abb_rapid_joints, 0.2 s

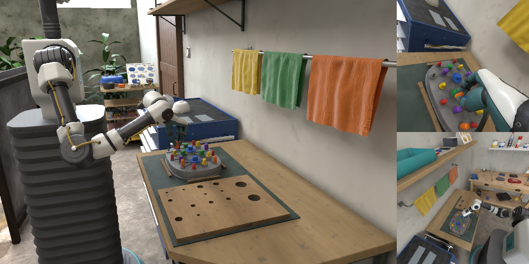R joints 8 34 110 -127 77 158, 429 -190 126, 6 4 -100, 80 59 7, 6, tips 15 37 124, 23 57 125, 6 58 125, -10 43 56, -22 41 51. Torso joints 448. Base. Camera 234 -1315 535, 24 92 -31, 97 -25 -2
MoveAbsJ [8.3,34.4,110.4,-126.6,76.7,157.7], vmax, fine, tool0;
g_MoveTo 5.9;
Set_thumb [15.4,36.8,123.7];
Set_index [23.5,57.3,124.9];
Set_middle [6.5,58.1,124.9];
Set_ring [-10.1,43.3,55.7];
Set_little [-21.8,41.5,50.8];
Set_torso [447.9];
Set_base [0.0,0.0,0.0];

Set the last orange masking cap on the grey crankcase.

MoveAbsJ [8.8,24.5,114.2,-133.0,83.7,154.6], vmax, fine, tool0;
g_MoveTo 0.0;
Set_thumb [16.4,46.6,120.7];
Set_index [22.6,52.9,123.8];
Set_middle [6.2,53.3,122.8];
Set_ring [-10.3,43.6,55.5];
Set_little [-21.3,41.5,50.8];
Set_base [0.1,0.0,0.0];
